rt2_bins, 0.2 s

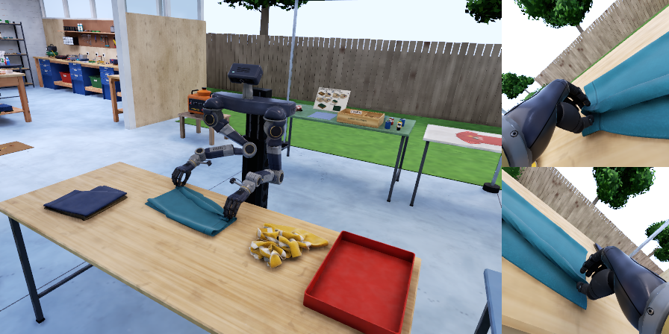R 411 -200 832, 50 0 -87, 87 -1 50, 18, tips 15 30 125, 21 63 125, 4 64 125, -12 64 122, -28 66 109. L 539 220 832, 50 0 -86, -86 1 -50, 19, tips 15 -30 124, 21 -64 125, 4 -64 125, -12 -64 122, -27 -66 109. Base. Camera 1663 965 1627, -81 -46 -37, -51 86 4

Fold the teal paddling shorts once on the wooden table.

0 128 128 128 128 128 128 200 128 128 128 128 128 128 128 128 128 128 128 128 128 128 128 128 128 128 128 128 128 195 128 128 128 128 127 129 128 128 128 128 128 128 128 128 128 128 128 128
